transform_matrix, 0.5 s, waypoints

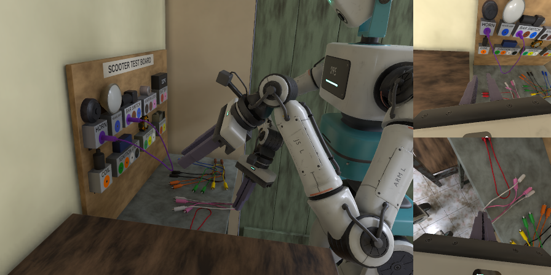R 376 -49 763, 35 3 -94, 72 -65 24, 3. L 518 224 1046, 70 -25 -67, -10 -96 25, 26. Base. Camera 433 871 1320, 6 -94 -33, -100 -7 3
right matrix: 0.604 0.716 0.351 0.376 0.756 -0.654 0.034 -0.049 0.254 0.244 -0.936 0.763; gripper: 0.003
left matrix: 0.711 -0.099 0.696 0.518 0.110 -0.962 -0.250 0.224 0.695 0.255 -0.673 1.046; gripper: 0.026
base: 0.000 0.000 0.000

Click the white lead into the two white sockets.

right matrix: 0.604 0.717 0.349 0.372 0.756 -0.654 0.035 -0.048 0.253 0.243 -0.936 0.755; gripper: 0.000
